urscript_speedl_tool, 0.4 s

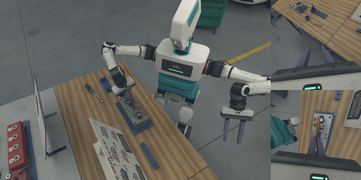R -68 855 715, 25 96 13, -85 28 -46, 7. L 440 833 409, -6 82 -57, -96 10 25, 50. Base. Camera 1025, -4 73 68, 100 5 0

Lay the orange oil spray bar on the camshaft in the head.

speedl(in_tool([0.001, 0.006, 0.045, 0.72, 0.00, 0.00]), a=5) # right
rq_move(255) # right
speedl(in_tool([0.000, 0.000, 0.000, 0.00, 0.00, 0.00]), a=5) # left
rq_move(156) # left
set_base([0.000, 0.000, 0.000])
